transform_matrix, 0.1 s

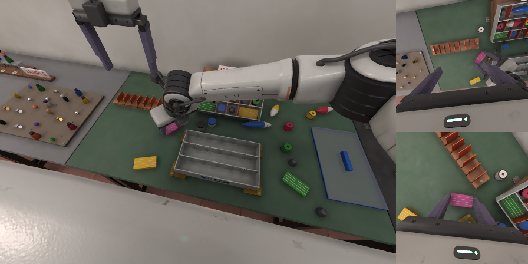R 446 179 18, 26 27 -93, 72 -69 0, 70. L 480 285 212, 0 0 -100, 0 -100 0, 128. Base. Camera 139 15 483, 54 12 -84, 22 -98 0
right matrix: 0.641 0.722 0.260 0.446 0.669 -0.692 0.272 0.179 0.377 0.000 -0.926 0.018; gripper: 0.070
left matrix: 1.000 0.002 0.001 0.480 0.002 -1.000 -0.003 0.285 0.001 0.003 -1.000 0.212; gripper: 0.128
base: 0.000 0.000 0.000

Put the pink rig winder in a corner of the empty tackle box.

right matrix: 0.640 0.722 0.261 0.446 0.669 -0.692 0.272 0.179 0.377 0.000 -0.926 0.021; gripper: 0.068
left matrix: 1.000 0.002 0.002 0.480 0.002 -1.000 -0.005 0.285 0.002 0.005 -1.000 0.212
